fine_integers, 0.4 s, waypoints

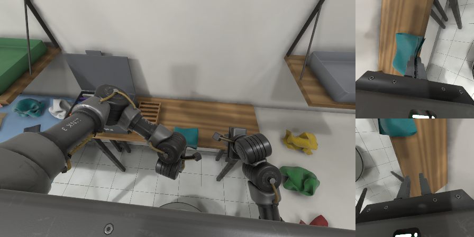R 447 -170 98, 56 9 -82, 83 0 56, 24. L 436 7 20, 70 -23 -68, -70 0 -72, 5. Base. Head 6 54. Camera 122 7 679, 58 6 -81, 10 -99 0
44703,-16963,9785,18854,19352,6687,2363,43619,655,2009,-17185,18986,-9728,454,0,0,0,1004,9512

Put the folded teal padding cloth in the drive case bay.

44708,-16967,9781,18856,19352,6686,2363,51309,2781,14557,-20732,21288,-5299,367,-10,-1,0,1005,9510
